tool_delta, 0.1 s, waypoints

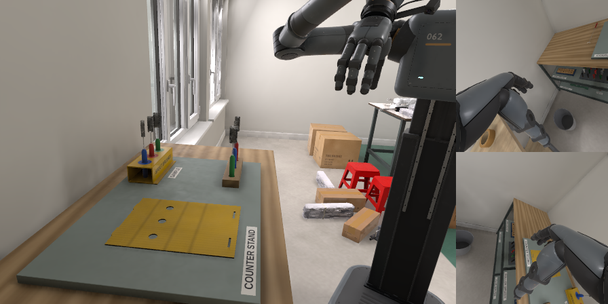R 280 46 588, 0 100 0, -62 0 -79, 96, tips 17 -13 122, 29 106 123, 6 107 125, -18 107 121. L 551 2 331, 0 100 0, 62 0 78, 96, tips 17 13 122, 29 -106 123, 6 -107 125, -18 -107 121. Base. Camera 390, 1 32 95, 100 -4 0

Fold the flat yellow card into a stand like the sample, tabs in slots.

R498503501500500500500 L502496502500500500500 B542497414
